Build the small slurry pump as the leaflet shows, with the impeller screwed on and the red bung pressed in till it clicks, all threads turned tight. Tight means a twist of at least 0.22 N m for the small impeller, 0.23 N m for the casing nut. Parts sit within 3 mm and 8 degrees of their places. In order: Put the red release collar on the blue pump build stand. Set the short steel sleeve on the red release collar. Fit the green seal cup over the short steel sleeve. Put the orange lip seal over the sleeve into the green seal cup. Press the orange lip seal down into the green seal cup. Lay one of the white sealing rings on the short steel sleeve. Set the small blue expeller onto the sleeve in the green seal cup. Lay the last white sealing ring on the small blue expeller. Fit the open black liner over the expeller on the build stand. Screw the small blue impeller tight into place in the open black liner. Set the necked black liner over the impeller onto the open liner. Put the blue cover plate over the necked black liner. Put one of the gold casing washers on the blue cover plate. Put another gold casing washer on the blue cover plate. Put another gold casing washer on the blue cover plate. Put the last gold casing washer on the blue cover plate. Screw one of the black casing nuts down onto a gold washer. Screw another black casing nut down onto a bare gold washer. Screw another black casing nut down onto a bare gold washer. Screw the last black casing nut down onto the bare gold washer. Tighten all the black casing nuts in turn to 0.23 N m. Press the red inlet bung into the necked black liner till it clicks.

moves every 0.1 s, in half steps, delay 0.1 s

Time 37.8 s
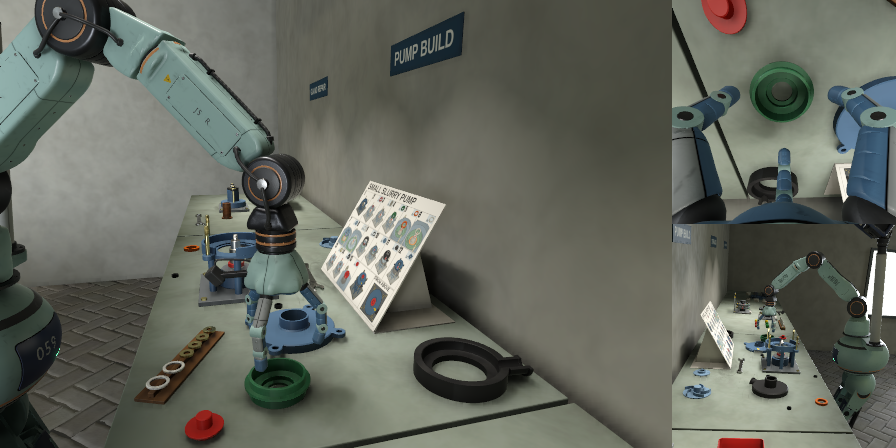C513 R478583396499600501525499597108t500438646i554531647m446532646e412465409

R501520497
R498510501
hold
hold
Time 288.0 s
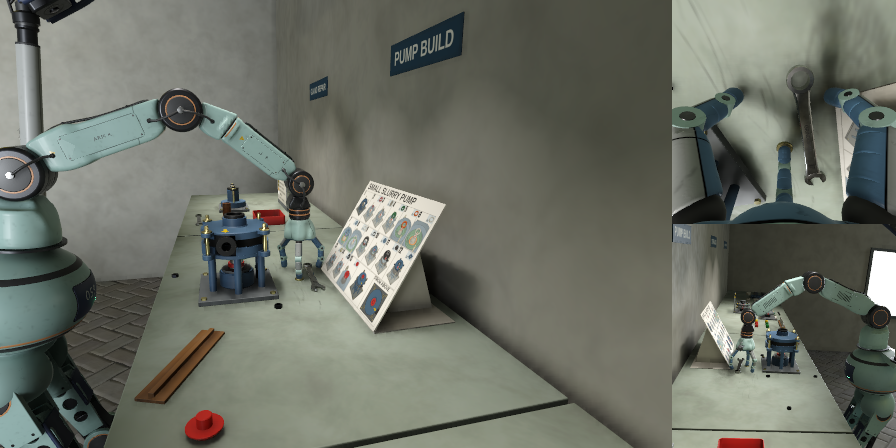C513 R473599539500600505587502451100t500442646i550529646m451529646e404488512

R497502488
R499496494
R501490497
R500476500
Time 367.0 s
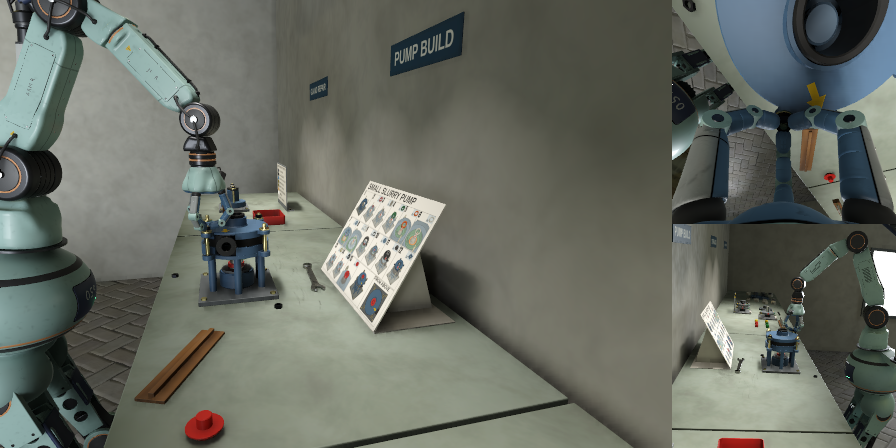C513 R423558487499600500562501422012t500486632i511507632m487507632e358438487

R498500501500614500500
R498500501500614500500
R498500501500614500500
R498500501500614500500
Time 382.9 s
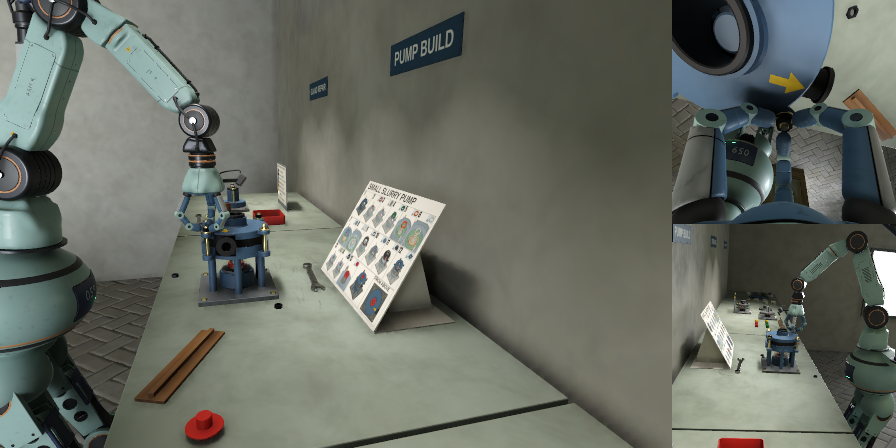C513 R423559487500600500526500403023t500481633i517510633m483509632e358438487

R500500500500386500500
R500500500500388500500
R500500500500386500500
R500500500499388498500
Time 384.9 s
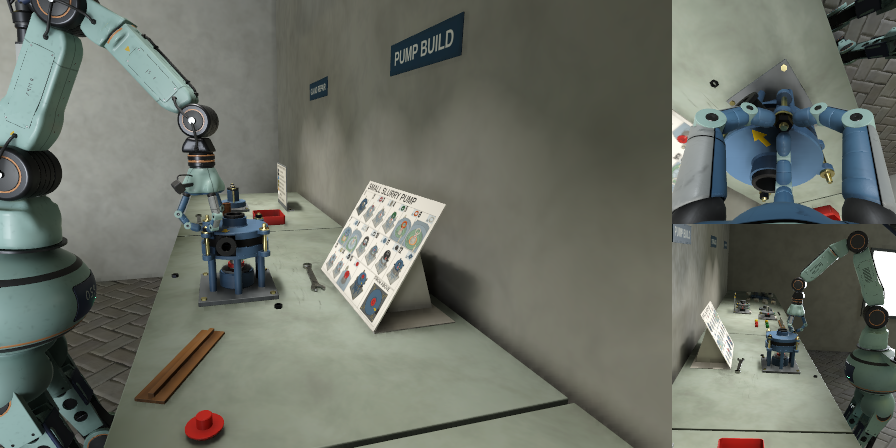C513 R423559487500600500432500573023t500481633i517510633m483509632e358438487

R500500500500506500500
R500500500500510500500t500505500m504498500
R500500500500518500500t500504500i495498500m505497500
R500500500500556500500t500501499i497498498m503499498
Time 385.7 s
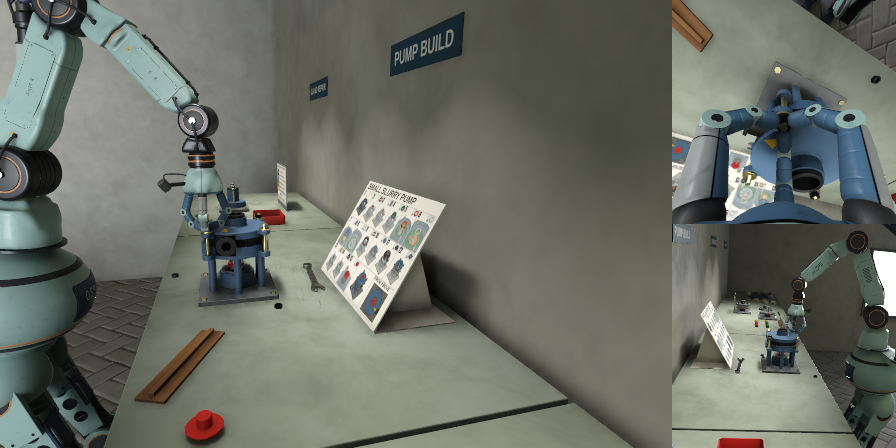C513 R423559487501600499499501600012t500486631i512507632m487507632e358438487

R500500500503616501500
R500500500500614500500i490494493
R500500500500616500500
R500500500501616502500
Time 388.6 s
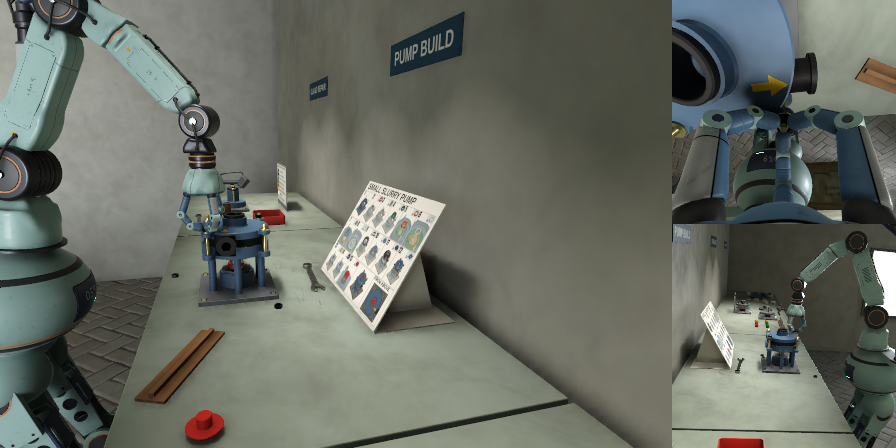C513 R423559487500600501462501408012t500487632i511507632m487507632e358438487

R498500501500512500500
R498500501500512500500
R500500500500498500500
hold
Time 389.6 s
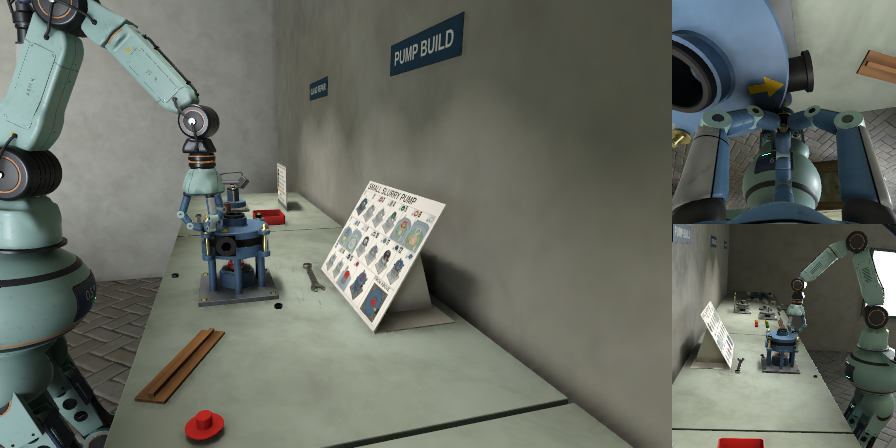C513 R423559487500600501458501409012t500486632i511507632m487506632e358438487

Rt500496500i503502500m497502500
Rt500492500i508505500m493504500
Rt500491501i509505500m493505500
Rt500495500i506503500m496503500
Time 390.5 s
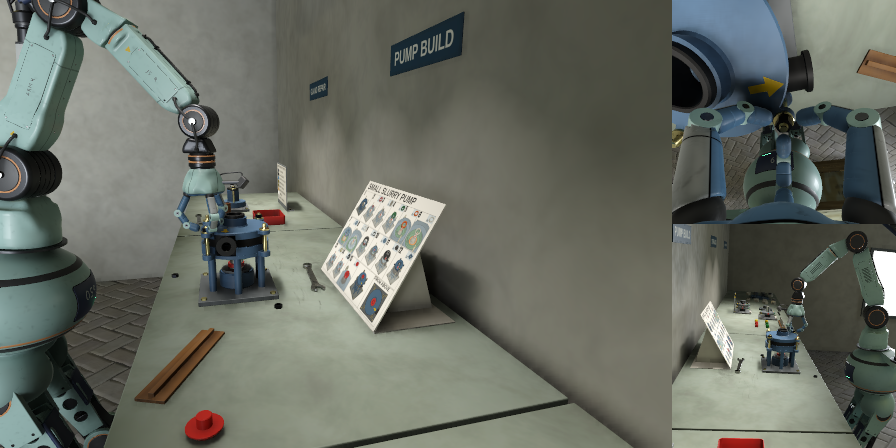C513 R423559487500600501458501409030t500477632i520512633m480511632e358438487

R498486501
R496480502
R490476507500490500500
R473478517500466500500
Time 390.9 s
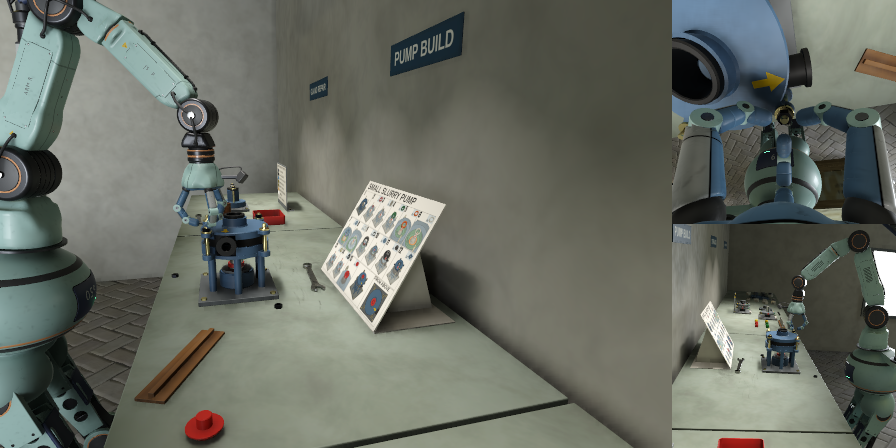C513 R422555488500600501460501408030t500477632i520512633m481511632e354436487

R455484527500440500500
R449490533500422500500
R448498535498410501500
R452506538498406501500
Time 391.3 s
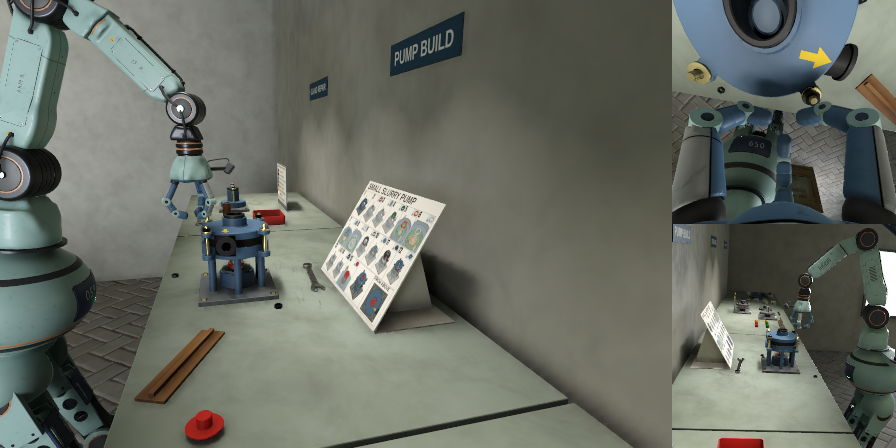C513 R412552495500600500515500401030t500477632i520512633m481511632e345433488

R455510541500406500500
R456512543500406500500
R459516544500406500500
R461520545501406502500
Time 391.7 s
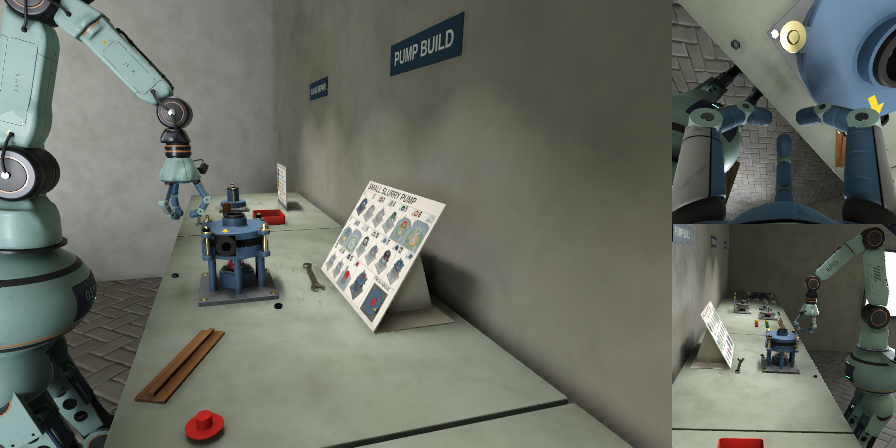C513 R402555504500600499576499435030t500477632i520512633m481511632e340432489

R464522546501406502500
R466524546500408500500
R468526546502406499500
R470530545502406499500
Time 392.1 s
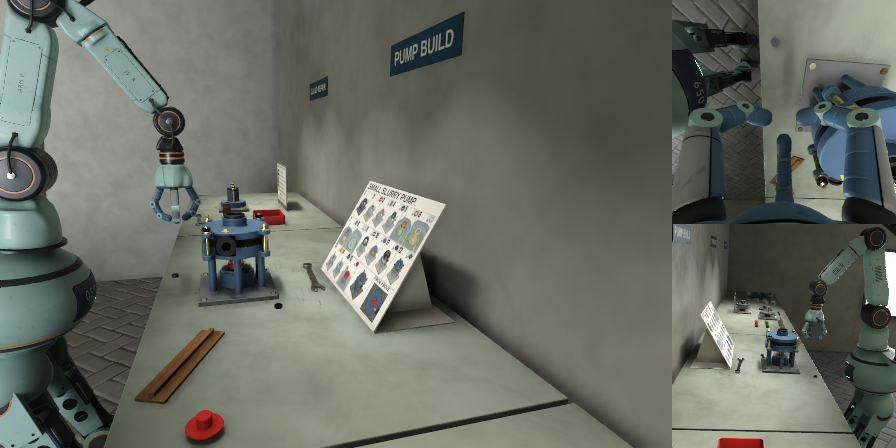C513 R395560514500600499600500501030t500477632i520512633m481511632e341433491

R471536542500408500500
R476542538500414500500
R478552534501430502500
R479566532501462502500
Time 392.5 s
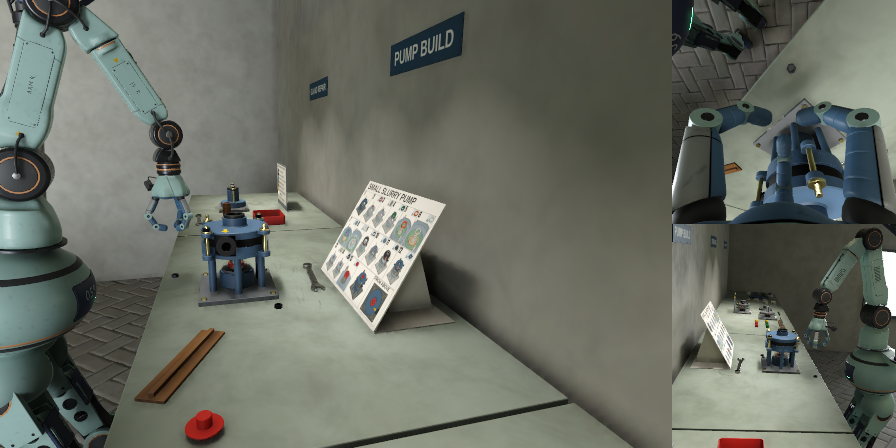C513 R389570523500600499580500560030t500477632i520512633m481511632e347435497

R482578528
R487586519
R492582512
R496566506
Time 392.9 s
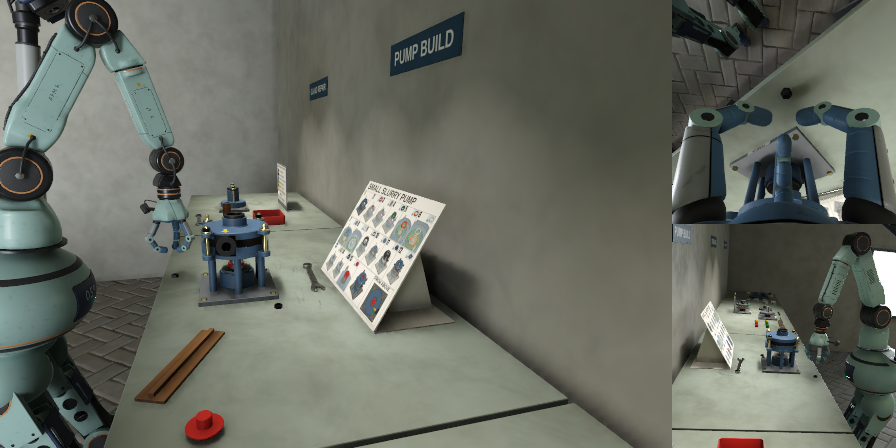C513 R386588528500600499577501564030t500477632i520512633m481511632e362443509

R498546501
R500530500
R500518500
hold
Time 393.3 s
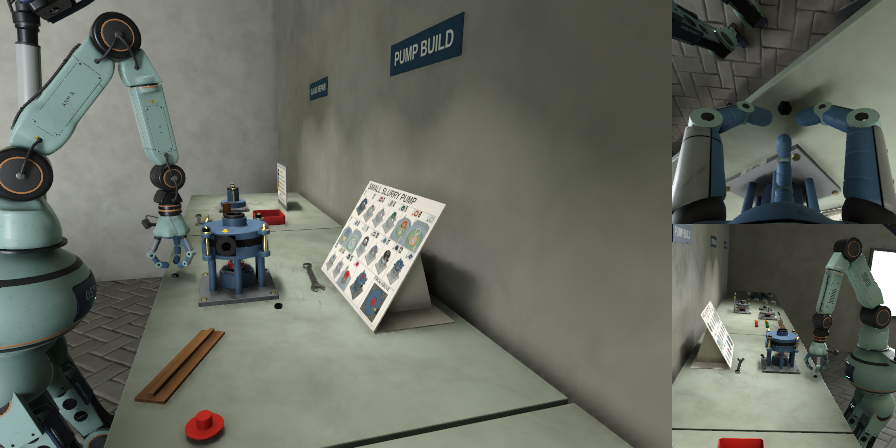C513 R386595528500600500577500564030t500477632i520512633m481511632e369448513

hold
hold
hold
hold
R498510501500502500500
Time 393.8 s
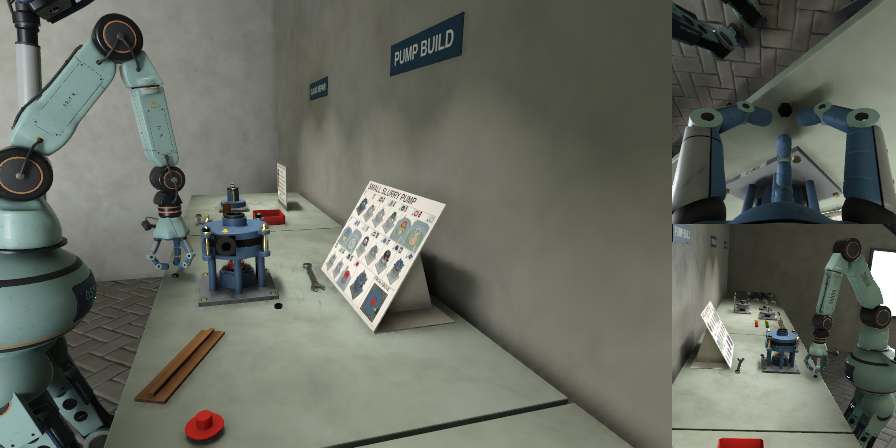C513 R386596528500600500577500564030t500477632i520512633m481511632e369448513

R499520503500504500500
R501528502499504498500
R500532500499504498500
R500526500
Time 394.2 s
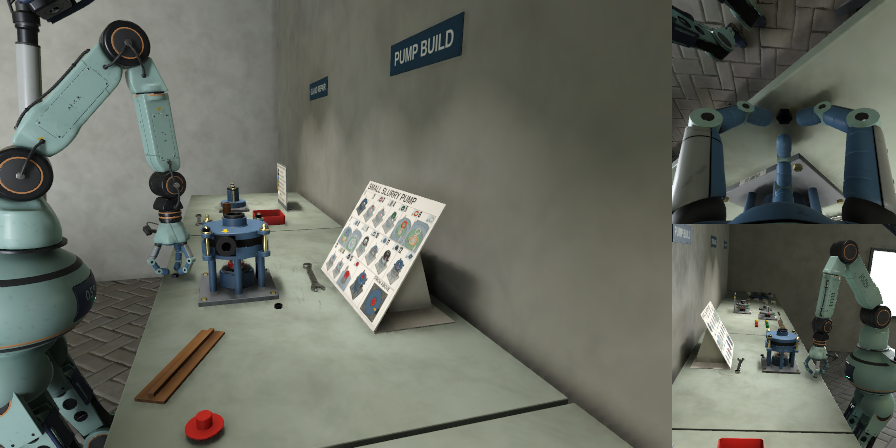C513 R386601528500600500579500561030t500477632i520512633m481511632e373453517

R500516500
hold
R500504500t500500501i500500501
Rm499500501
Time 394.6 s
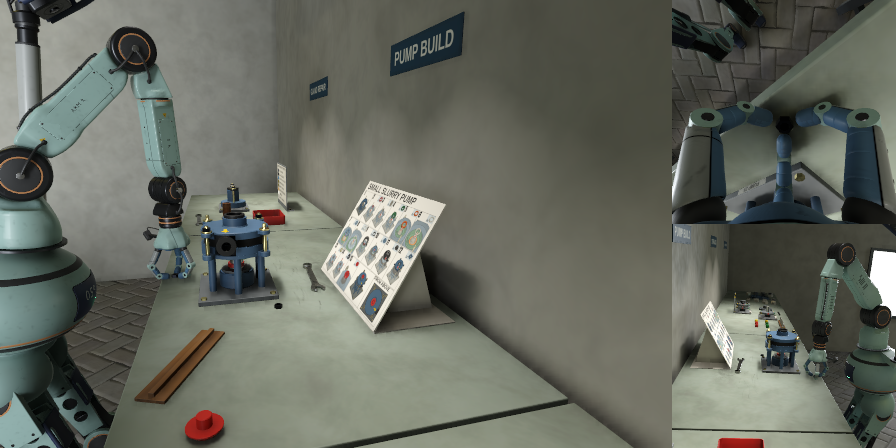C513 R386603528500600500579500561029t500478632i519512632m481511632e374454518

hold
Rt500504501i497498501m503498501
R500500500
R502498499i497498501m503498501
Rt500503500i496497500m504498500
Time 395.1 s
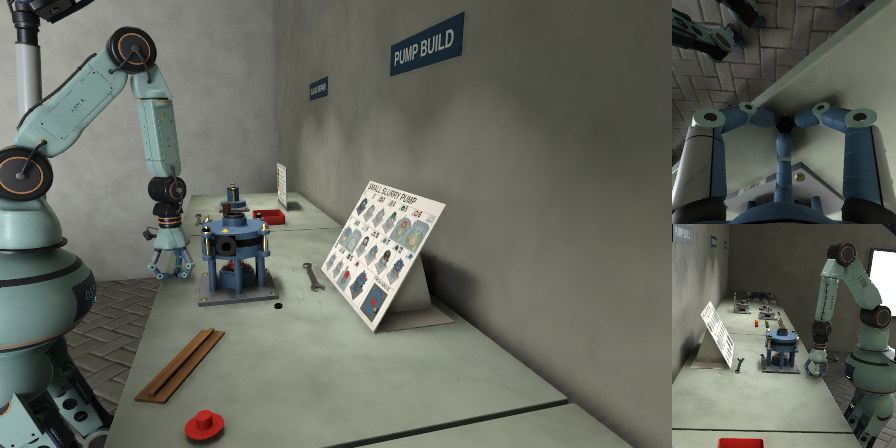C513 R386603528500600500579500561023t500481632i517510632m483510632e374454518

Rt500503500i496497500m504497500
Rt500504500i496497500m504497500
Rt500504500i496498500m504497500
Rt500499500i499500500m501500500
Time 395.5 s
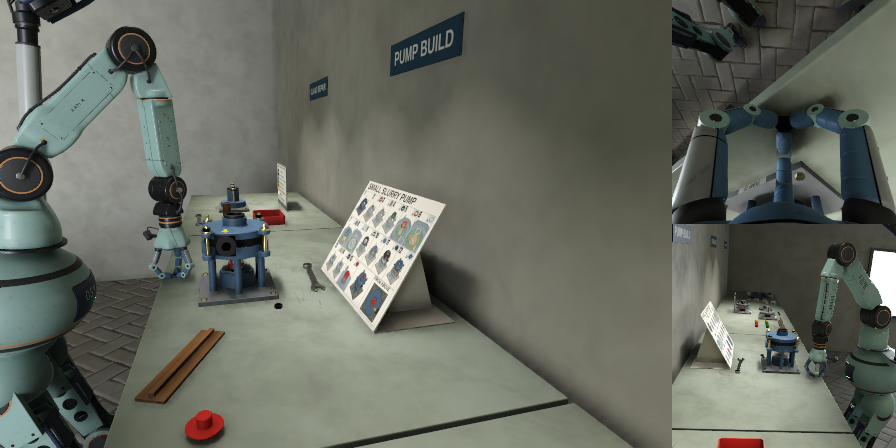C513 R386603528500600500579500561015t500484632i514508632m487507633e374454518

Rt500501499i497498498m503499498
Rt500503497i494497495m506497495
Rt500505497i493496495m507496495
hold
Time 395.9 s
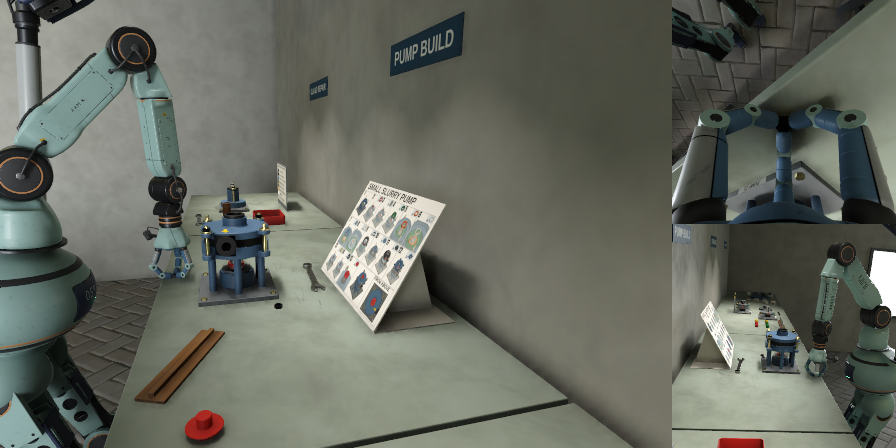C513 R386603528500600500579500561013t500485632i512507632m488507632e374454518

hold
R498494501
R498486501
R500478500
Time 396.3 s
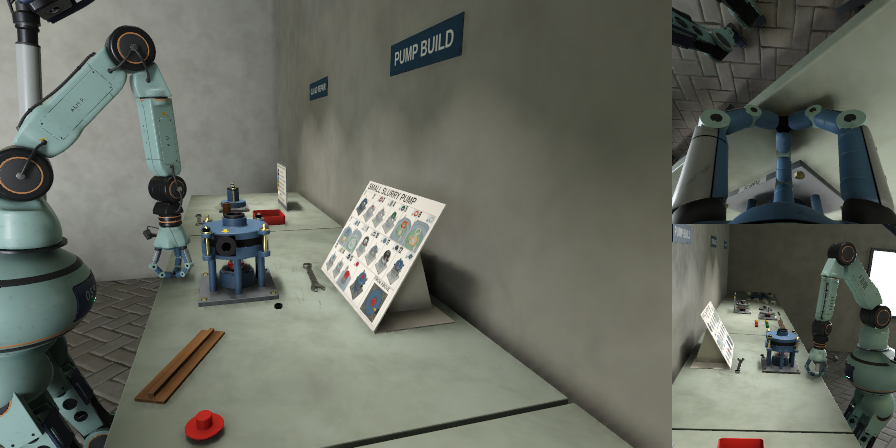C513 R386601528501600500579500561013t500485632i512507632m488507632e373453517

R500470500500494500500
R502452499500464500500
R502438499500432500500
R505428497500416500500
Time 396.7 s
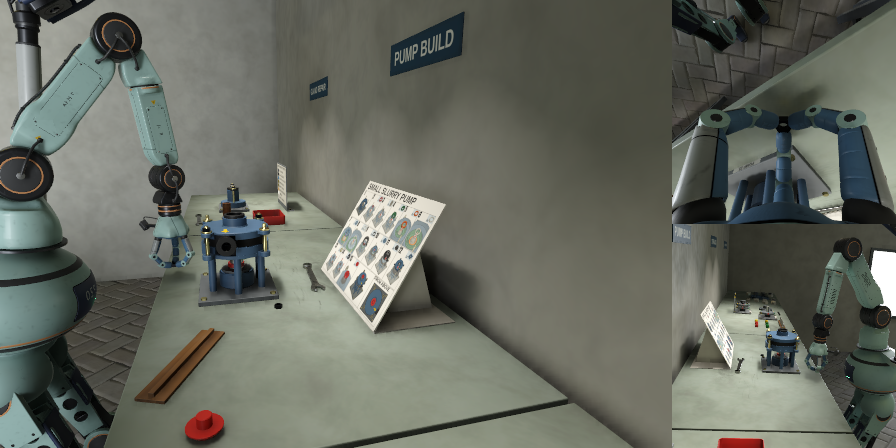C513 R386593528501600500566500575013t500485632i512507632m488507632e368448513

R509424496500408500500
R514424496498406501500
R518424496498404501500
R524426495498406501500
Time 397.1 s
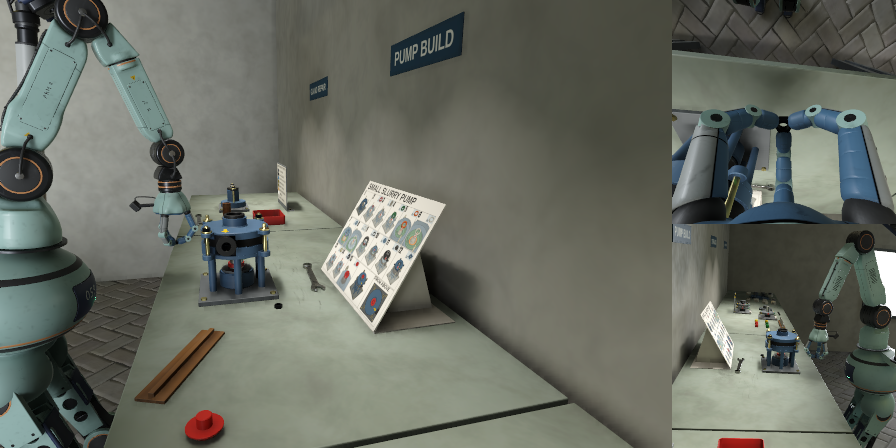C513 R389576527500600500504500600013t500485632i512507632m488507632e355438503

R530430493500406500500
R537432489500404500500
R542436487500404500500
R547440487499404498500
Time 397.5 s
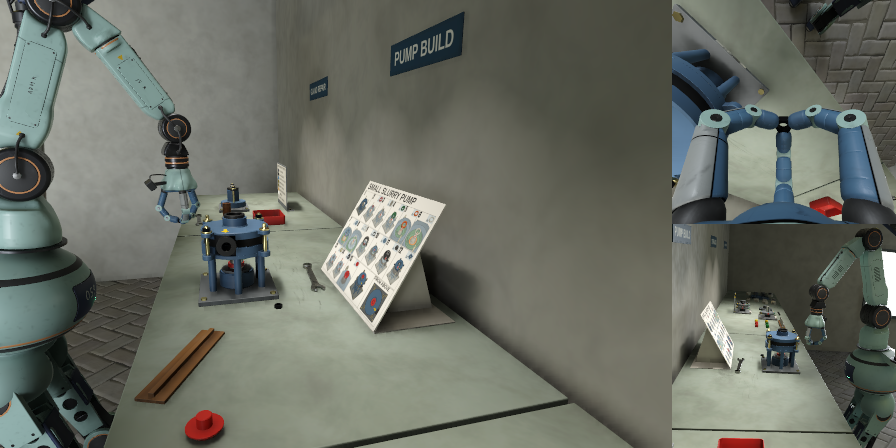C513 R396561525500600501437499578013t500485632i512507632m488507632e345434495

R551446487499406498500
R559450484497406499500
R559458484497410499500
R547484487499430498500
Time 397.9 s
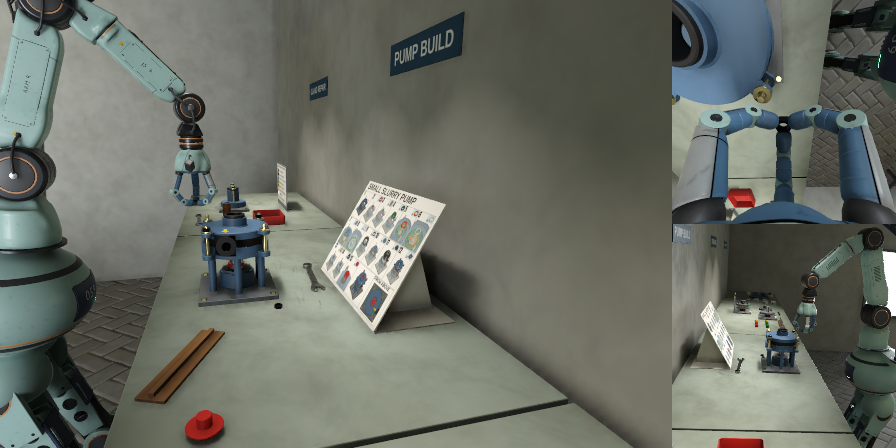C513 R409548521500600500401500511013t500485632i512507632m488507632e344434493

R535510490500454500500
R518520496500478500500
R506518499
hold
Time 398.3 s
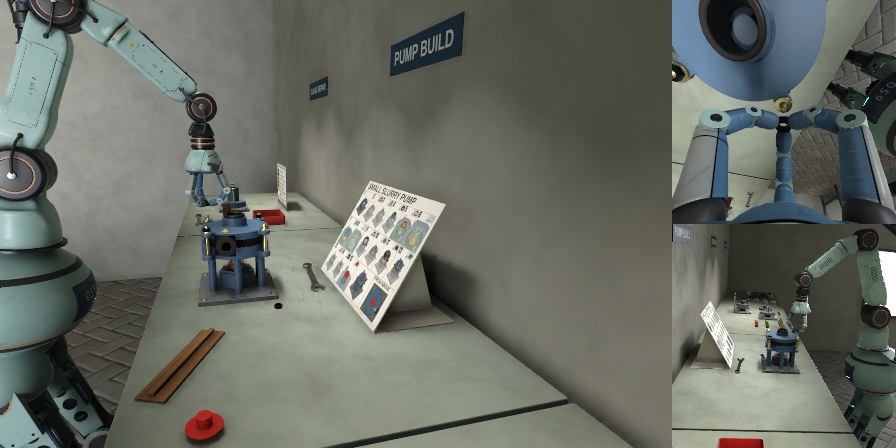C513 R414551520499600500401499489013t500485632i512507632m488507632e349435494

hold
R498500501
hold
hold
hold
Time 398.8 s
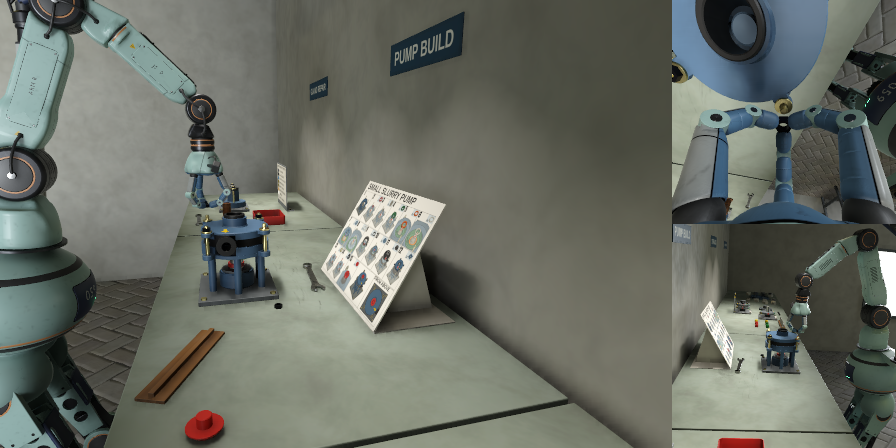C513 R414551520500600500401500489013t500485632i512507632m488507632e349435494

hold
R500502500500498500500t500506496i492495495m508495495
R500506500500494500500m508495494
R502510499499492498500t500507495i492495494
R502510499499492498500
R500510500500494500500t500506496
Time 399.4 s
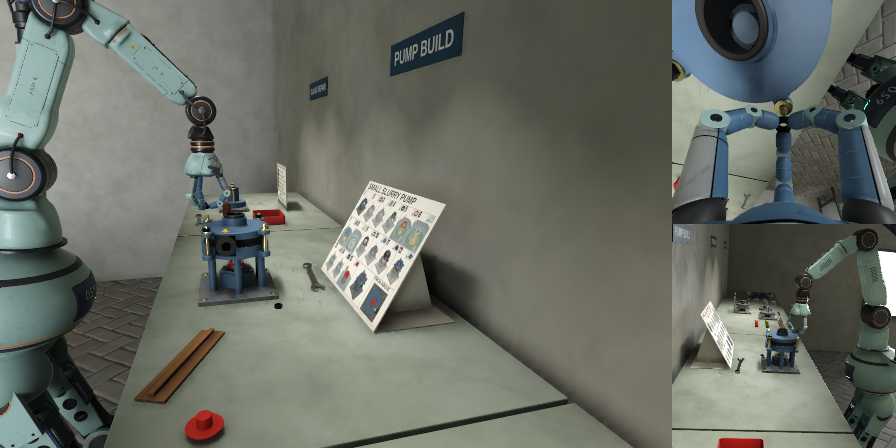C513 R414553520500600500401500485012t500485631i512507631m488506632e350435495

R500510500500496500500
R500510500
R500510500
R500510500
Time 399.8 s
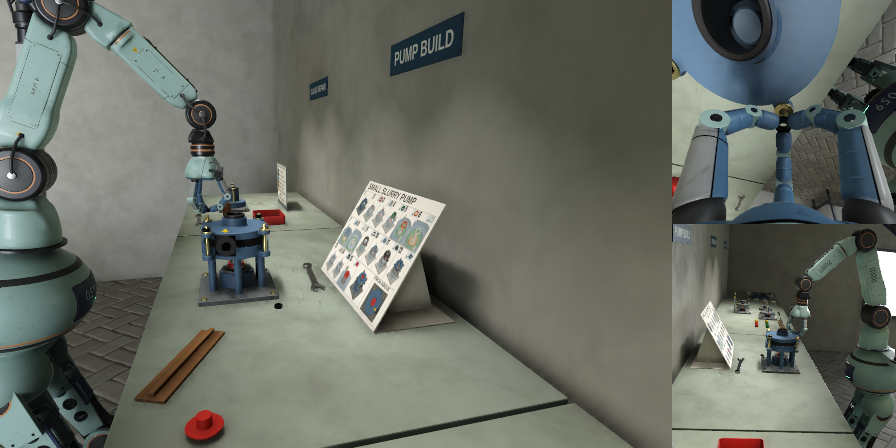C513 R414555520500600500402500483012t500485631i512507631m488506632e351436495

hold
R500504500
hold
R500502500
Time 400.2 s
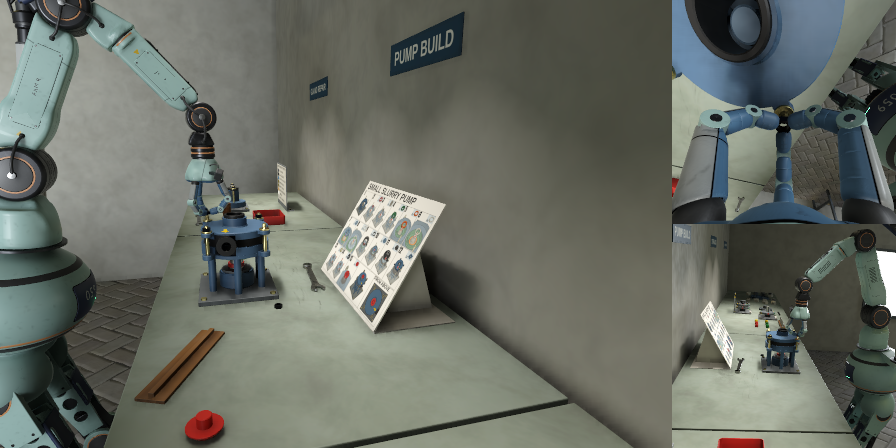C513 R414556520500600500402500483012t500485631i512507631m488506632e352436495

R500502500
R500504500
hold
R500502500
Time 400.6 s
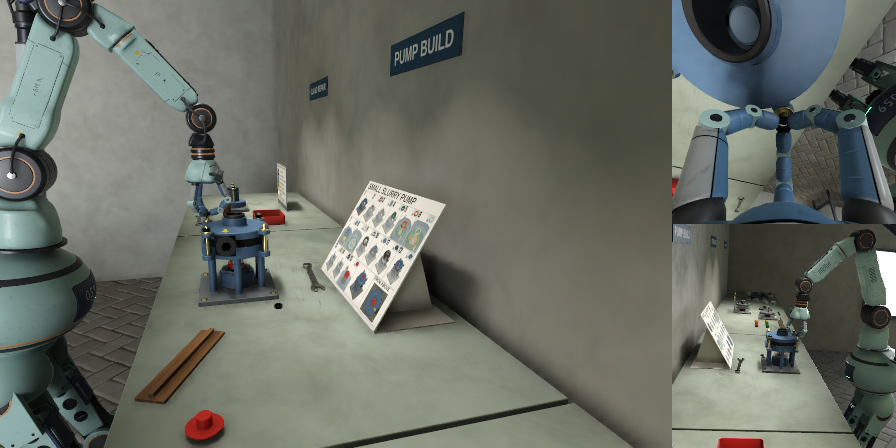C513 R414557520500600500402500483012t500485631i512507631m488506632e352436496

R500502500
R500504500
R500506500
R500508500
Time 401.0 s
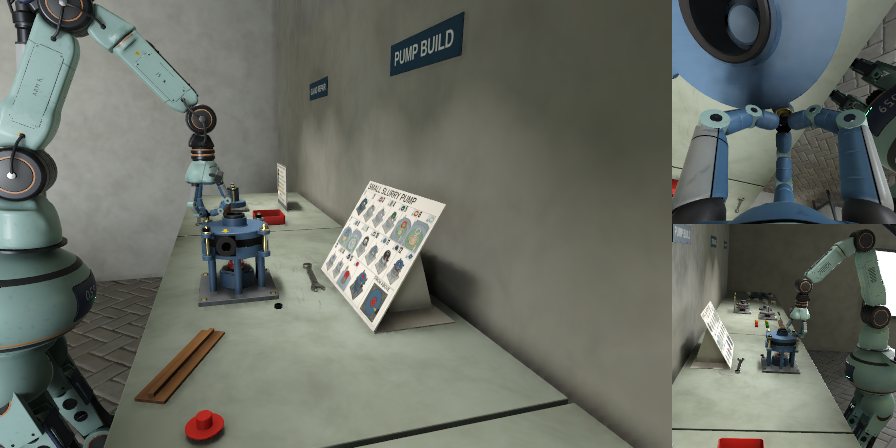C513 R414557520500600500402500483012t500485631i512507631m488506631e353437496

R500506500
R500504500
hold
hold
R501502502500546500500
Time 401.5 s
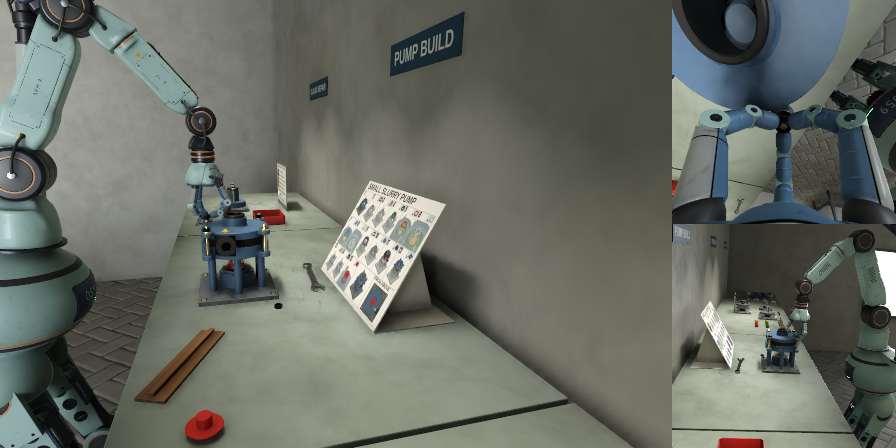C513 R414558520500600500402500483012t500485631i512507631m488506631e353437496

R500502500500592500500
R502502499501608502500t500505497i492495496m507495496
R502502499501610502500
R500502500500612500500
